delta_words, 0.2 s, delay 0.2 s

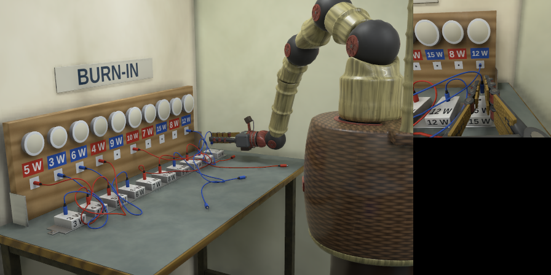R 22 447 1973, -86 8 50, 51 -1 86, 10. Base. Camera 1309, -1 22 98, 100 3 0

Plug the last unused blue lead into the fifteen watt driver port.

R down 4 tipaway 0 close 10 B500500500
